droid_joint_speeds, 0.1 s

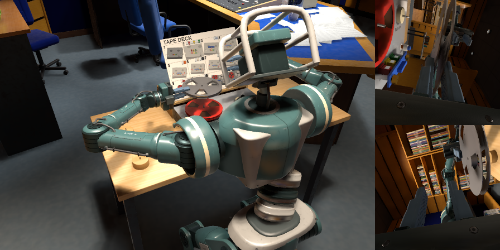R joints 70 63 -61 95 -15 62 14, 469 -166 299, 1 100 0, -1 0 -100, 32. L joints 84 51 -94 99 5 42 -13, 470 39 218, 0 -100 1, 0 1 100, 12. Torso joints 270. Base. Camera -534 501 838, 74 -34 -59, -43 -90 -2

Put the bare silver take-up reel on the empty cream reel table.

[0.01, -0.02, -0.01, 0.00, -0.02, -0.01, 0.02, 0.71, -0.01, 0.01, 0.00, -0.01, 0.01, 0.02, -0.01, 1.00, 0.000, 0.004, -0.173, 0.00]
